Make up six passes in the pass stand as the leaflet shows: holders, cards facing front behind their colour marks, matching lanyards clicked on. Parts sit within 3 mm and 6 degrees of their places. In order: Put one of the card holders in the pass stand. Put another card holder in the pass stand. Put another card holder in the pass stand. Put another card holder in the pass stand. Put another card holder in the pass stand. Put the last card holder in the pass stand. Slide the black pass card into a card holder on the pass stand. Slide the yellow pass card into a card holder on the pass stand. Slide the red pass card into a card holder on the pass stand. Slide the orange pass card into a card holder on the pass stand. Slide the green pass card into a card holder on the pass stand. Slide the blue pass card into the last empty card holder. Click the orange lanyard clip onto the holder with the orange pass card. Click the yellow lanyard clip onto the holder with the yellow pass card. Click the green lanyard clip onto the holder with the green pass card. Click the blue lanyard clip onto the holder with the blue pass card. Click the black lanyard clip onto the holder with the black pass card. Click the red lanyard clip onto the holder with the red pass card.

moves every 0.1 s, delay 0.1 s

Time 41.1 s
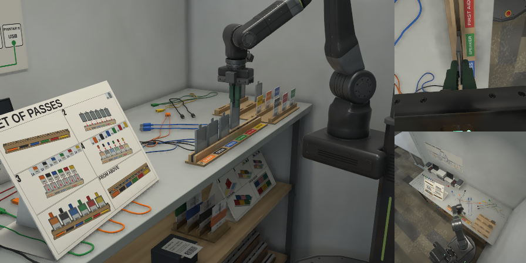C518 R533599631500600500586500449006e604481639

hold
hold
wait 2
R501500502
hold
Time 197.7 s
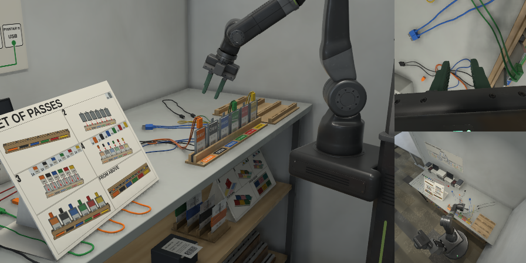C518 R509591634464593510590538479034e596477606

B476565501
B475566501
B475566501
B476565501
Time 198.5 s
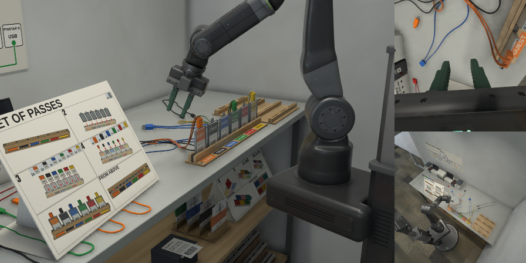C518 R484592583464593510590537479034e573477558

B482549501
B484543501
B486538500
B488532500
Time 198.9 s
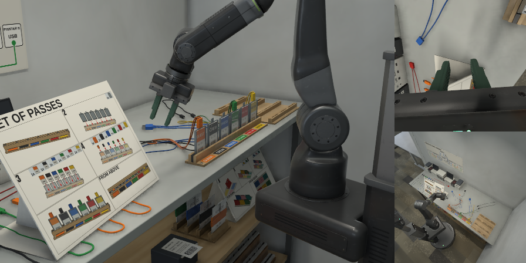C518 R473591560464593510590537479034e561477532

B490526501
B493519501
B496511500
hold
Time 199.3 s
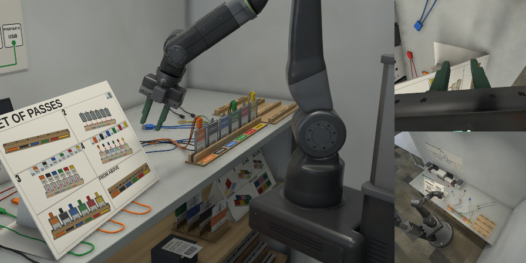C518 R469591552464593510590537479034e557477524

hold
hold
hold
hold
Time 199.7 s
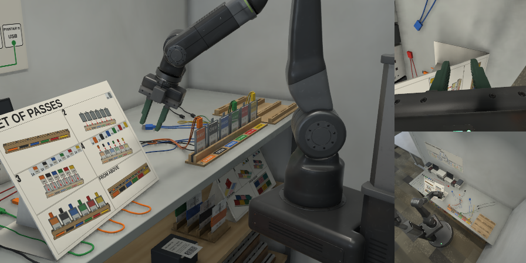C518 R470591552464593509590537479034e557477524

hold
hold
R498494507498504502500
R495490514495509504500
R492493520493513504500
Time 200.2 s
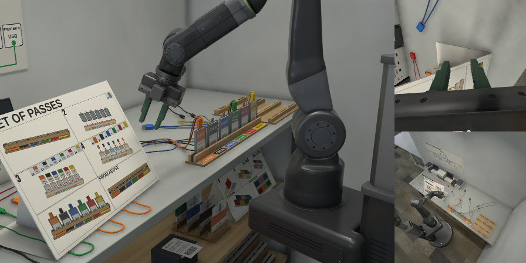C518 R468589555462592509588539472034e558477525

R490498524492514503500
R488503526491514502500
R487507526491515502500
R484511525491515502500
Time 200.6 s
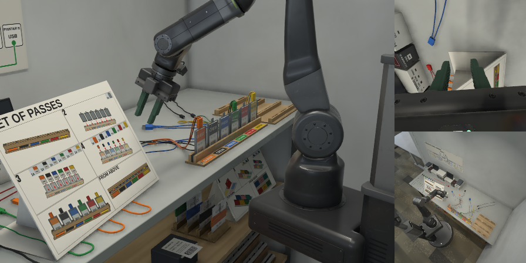C518 R463590566460592505577537448034e550479529

R482513523490514502500
R480516521490513501500
R477517520489512502500
R473519516488512503500
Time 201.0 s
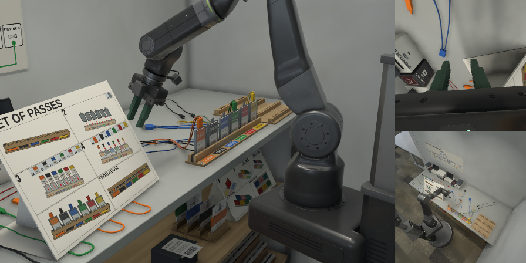C518 R453597575458591498564528429034e537484537

R471521513488512503500
R468522509488511503500
R465522505487510503500
R464522501486509504500
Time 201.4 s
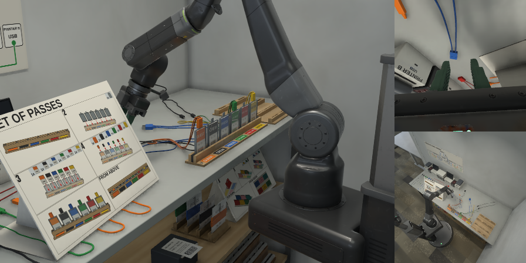C518 R441606579455589490552517416034e526490544

R465522498486508504500
R469518496488507504500
R475513496491506504500
R487507497
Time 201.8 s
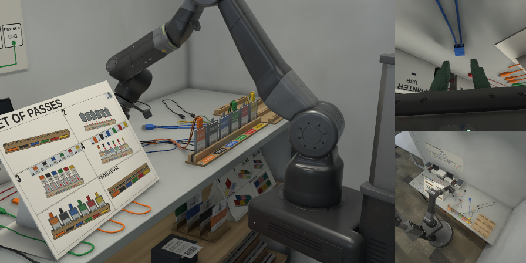C518 R424616578448583478539501408034e510502552

hold
hold
hold
R501499500499500500500
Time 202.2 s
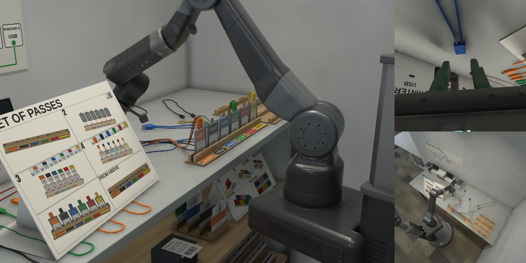C518 R424617578447582478539501408034e510503552

hold
R500504499500499500500
R498512498500498500500
R497517497500498500500
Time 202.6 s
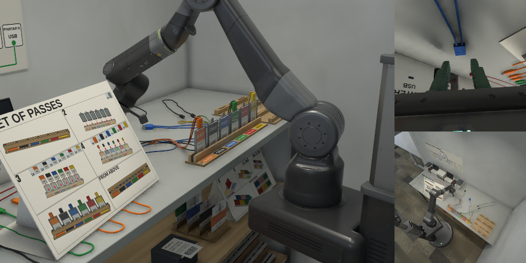C518 R423619578448582477540500408034e508505553

R499518498
R501513499
hold
hold
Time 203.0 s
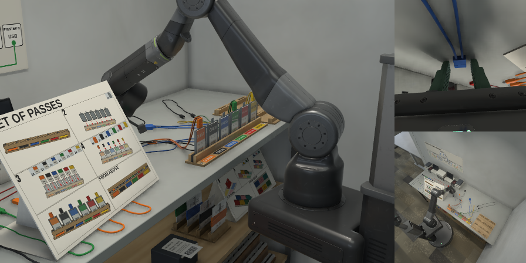C518 R422625577448582476541500409034e505508554

hold
hold
R501499500500500500466
hold
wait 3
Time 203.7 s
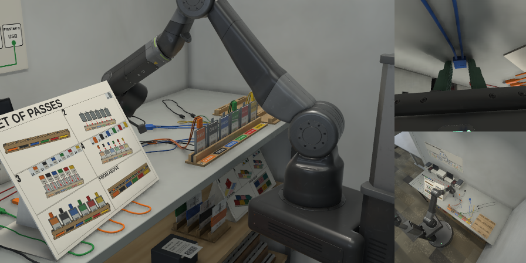C518 R422625577448582476541500409020e505508554

hold
hold
R501499500
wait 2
R500486500502497502500
R499473499504494505500
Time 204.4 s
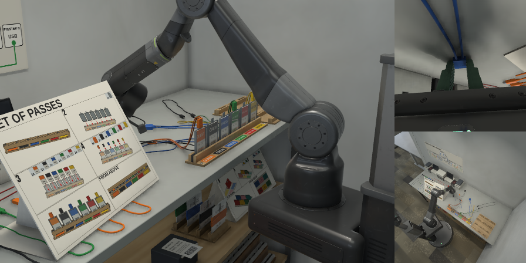C518 R422625577448582476542500409020e505508554

R500468498506491507500
R499469498508489509500
R498470498509488510500
R499470498510488510500
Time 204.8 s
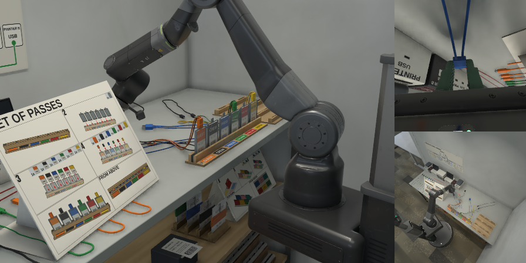C518 R421611577442578477554515417020e511502552

R500469499511488510500
R501468499511488509500
R501469499511489509500
R502469499511489510500
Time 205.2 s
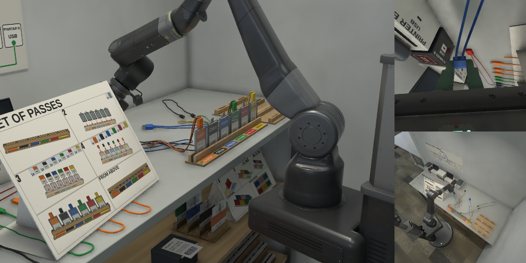C518 R421596576434572478564539434020e520494548

R503469499511489510500
R505469499512489509500
R506470499512490509500
R507469500513491510500
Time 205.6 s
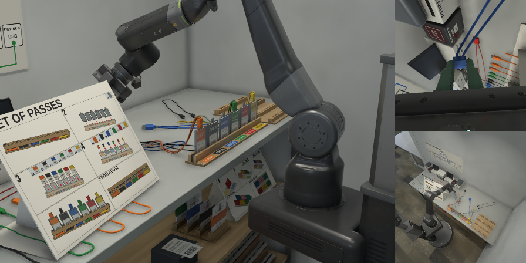C518 R422583576428566479567559454020e528489545

R508469501513491510500
R511470501513491509500
R514471502514492508500
R516471503515492508500
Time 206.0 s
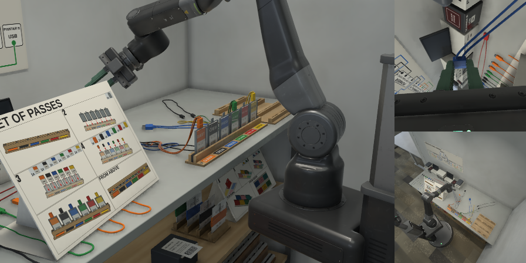C518 R426570577421559482562575476020e538484542

R519472504515493508500
R522473505515493508500
R526476507516494508500
R529479509517495507500
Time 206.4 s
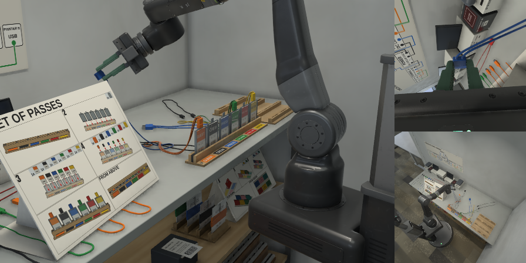C518 R436559579416552487553585502020e550480538

R532484510517496505500
R535488512517496504500
R537492513518497504500
R539497515518498503500
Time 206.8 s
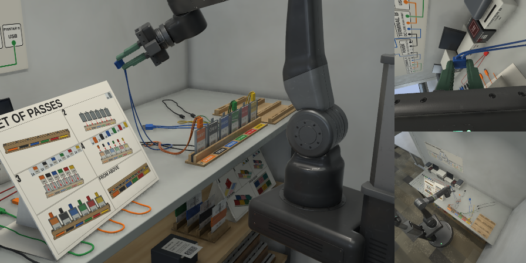C518 R451553585412548496545585528020e562477532

R540501516518498502500
R540505516518499501500
R540508517519500499500
R541511518519500498500
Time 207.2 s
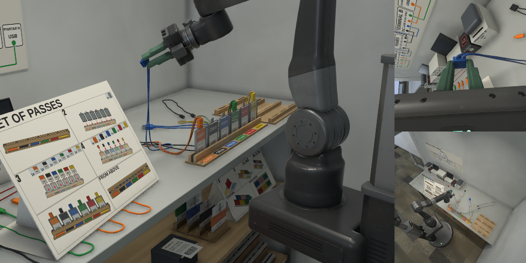C518 R468555592412546507543574551020e570476527

R540514518518500497500
R540517519518500496500
R540520519518500494500
R540522519518501493500
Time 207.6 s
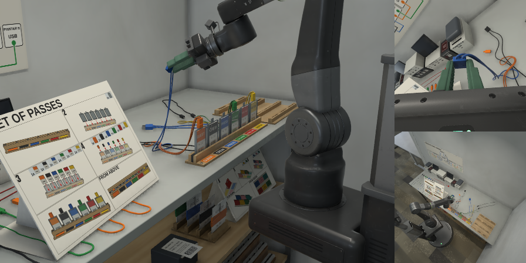C518 R484561600413546518545558567020e573476525

R540525519517501493500
R540528518517500492500
R540530518516500490500
R540532517515500489500
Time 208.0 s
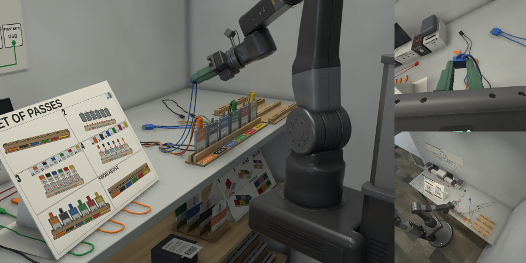C518 R504574609420550533551530580020e572476529

R540536515514500488500
R538537512513499488500
R532534507510498489500
R524529502507498491500
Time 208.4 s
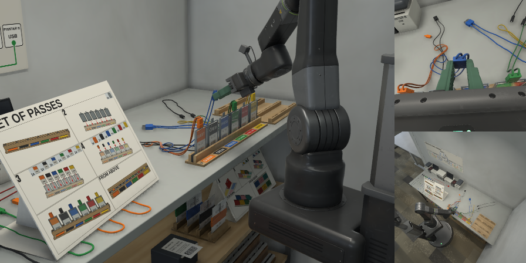C518 R520590615428555541553506585020e571477540

R513517499504499494500
hold
hold
hold
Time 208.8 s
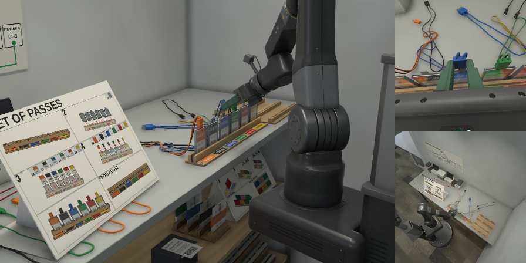C518 R523594615430558543552500585020e571478544

hold
hold
hold
R499500500
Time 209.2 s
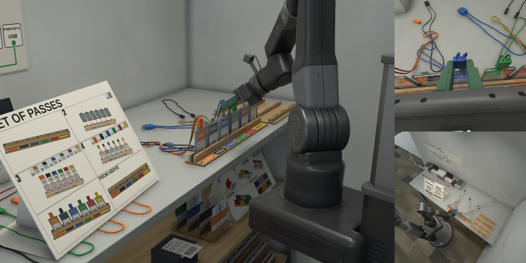C518 R523594615430558543552500585020e571478543

hold
hold
R500499499
hold
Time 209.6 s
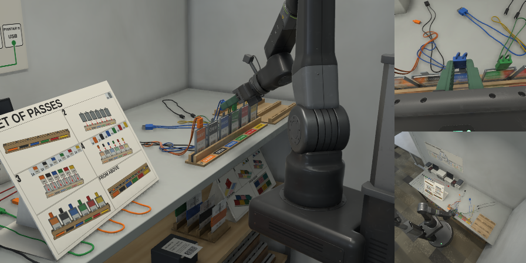C518 R523594615430558543552500585020e571478544

R500500500500499500500
R502501501501498500500
R502503501
R501504500
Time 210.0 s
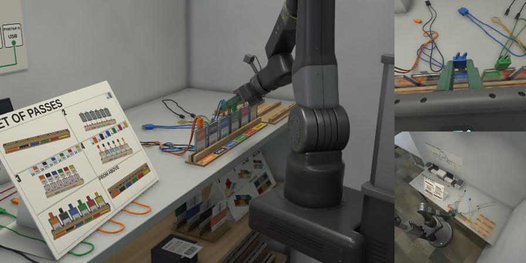C518 R524595615430557542551499586020e571478545

R500505500
R500506500
R500507499
R500508499
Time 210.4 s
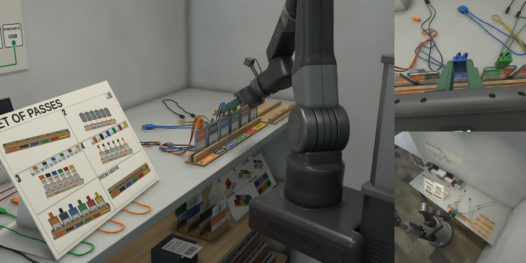C518 R524597615430557542551499586020e571479549

R500507499
R500504499
R500503499
hold
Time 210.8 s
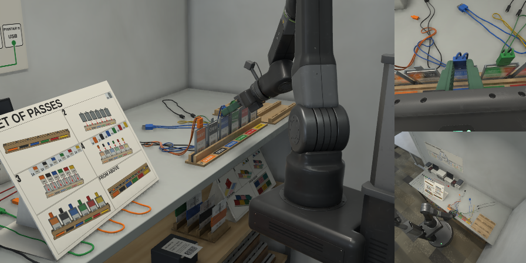C518 R524599615429557542551499586020e571480551

R499501499
R499497499
R499496499
hold
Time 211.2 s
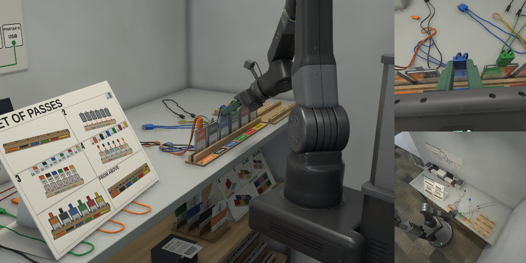C518 R524598615430557542551499586020e571479550

R500498499
hold
hold
hold
R500503500500500501500
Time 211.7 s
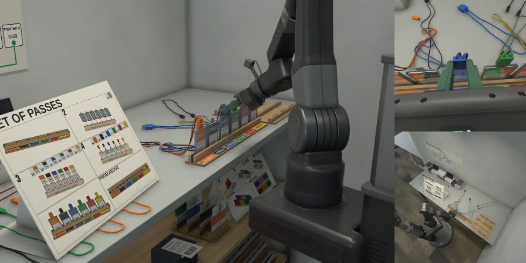C518 R524598615430557542551499586020e571479549

R500505500501500502500
hold
R500501499
hold
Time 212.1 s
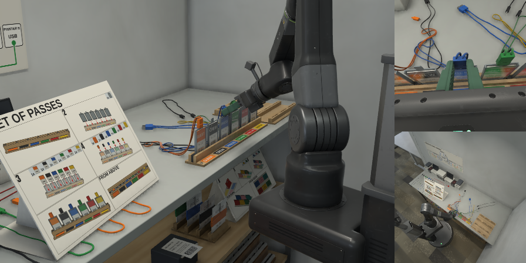C518 R524599615429556542551499586020e571480552

hold
R499501500500500500514
hold
hold
hold
